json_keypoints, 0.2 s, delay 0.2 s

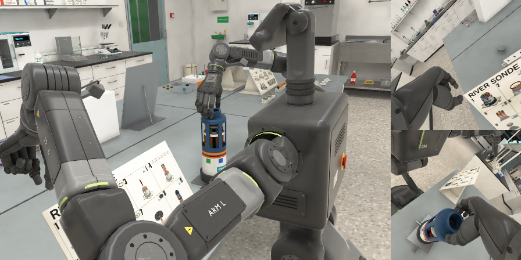R 380 -249 282, 0 0 -100, -13 99 0, 63, tips 15 8 125, 21 86 125, 4 86 125, -13 85 121, -28 88 109. L 382 439 332, 0 0 -100, -100 0 0, 9, tips 15 -30 124, 15 -65 125, 6 -43 74, -10 -40 66, -22 -39 60. Base. Camera -161 747 626, 50 -80 -34, -85 -52 -3
{"right": {"points": [379.7, -248.2, 401.9, 385.7, -289.7, 282.0, 374.8, -207.5, 281.7], "thumb": [15.0, 7.8, 124.6], "index": [21.0, 85.8, 125.4], "middle": [3.8, 85.6, 125.1], "ring": [-12.9, 85.4, 121.1], "little": [-27.6, 88.1, 109.4]}, "left": {"points": [382.2, 439.4, 452.0, 367.1, 439.4, 332.0, 396.6, 439.4, 331.9], "thumb": [15.3, -29.6, 124.4], "index": [15.5, -64.8, 125.1], "middle": [6.3, -43.4, 73.9], "ring": [-9.5, -40.0, 65.8], "little": [-21.6, -39.4, 59.7]}, "base": [0.0, 0.0, 0.000]}

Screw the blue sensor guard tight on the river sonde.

{"right": {"points": [381.1, -248.0, 401.5, 416.4, -269.7, 281.5, 345.5, -226.7, 281.5], "thumb": [15.1, 7.4, 124.6], "index": [21.0, 86.0, 125.4], "middle": [3.8, 85.7, 125.1], "ring": [-12.9, 85.6, 121.1], "little": [-27.5, 87.3, 109.4]}, "left": {"points": [382.9, 439.9, 451.7, 367.8, 439.8, 331.7, 397.3, 439.8, 331.6], "thumb": [15.5, -30.0, 124.4], "index": [15.4, -64.6, 125.0], "middle": [6.2, -43.9, 73.7], "ring": [-9.5, -40.5, 65.7], "little": [-21.5, -39.5, 59.7]}, "base": [0.0, -0.1, 0.000]}
